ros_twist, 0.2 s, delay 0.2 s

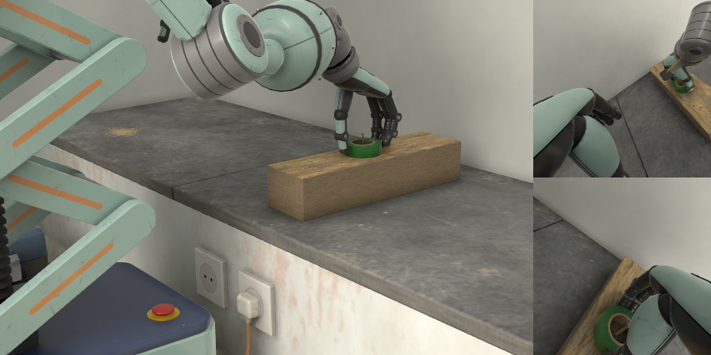R 643 -95 91, 1 0 -100, 100 2 1, 59, tips 15 9 125, 21 83 125, 4 83 126, -12 78 122. L 445 83 274, 0 0 -100, -100 0 0, 96, tips 15 12 123, 21 -106 124, 4 -106 125, -13 -107 122. Camera -316 -1141 459, 56 77 -29, 80 -60 -3

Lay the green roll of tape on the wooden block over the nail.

right_twist: {linear: {x: -0.070, y: -0.007, z: 0.200}, angular: {x: 0.00, y: 0.00, z: 0.00}}
right_gripper: {position: 0.081}
right_thumb: {thumb_x: 0.000, thumb_y: -0.013, thumb_z: 0.000}
right_index: {index_x: 0.000, index_y: 0.020, index_z: 0.001}
right_middle: {middle_x: 0.000, middle_y: 0.020, middle_z: 0.000}
right_ring: {ring_x: 0.000, ring_y: 0.027, ring_z: 0.000}
left_twist: {linear: {x: 0.000, y: 0.000, z: 0.000}, angular: {x: 0.00, y: 0.00, z: 0.00}}
left_gripper: {position: 0.096}
left_thumb: {thumb_x: 0.000, thumb_y: 0.000, thumb_z: 0.000}
left_index: {index_x: 0.000, index_y: 0.000, index_z: 0.000}
left_middle: {middle_x: 0.000, middle_y: 0.000, middle_z: 0.000}
left_ring: {ring_x: 0.000, ring_y: 0.000, ring_z: 0.000}
